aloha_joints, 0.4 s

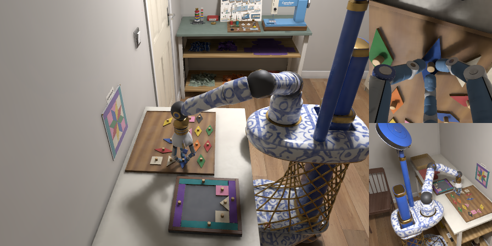R joints -63 62 -59 96 61 60 -1, 512 205 834, 0 0 -100, 96 -28 0, 17, tips 0 -17 146, 15 9 146, -14 8 146. Torso joints 530. Base. Camera 377 1150 1717, 10 -80 -59, -99 -9 -5
[-1.098, 1.079, -1.027, 1.672, 1.058, 1.047, -0.010, 0.12, 0.000, -0.017, 0.146, 0.015, 0.009, 0.146, -0.014, 0.008, 0.146, 0.530, 0.000, 0.000, 0.000]

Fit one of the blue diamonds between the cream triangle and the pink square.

[-1.093, 1.086, -1.018, 1.671, 1.065, 1.037, -0.014, 0.00, 0.000, -0.010, 0.146, 0.009, 0.005, 0.146, -0.008, 0.005, 0.146, 0.530, 0.000, 0.000, 0.000]
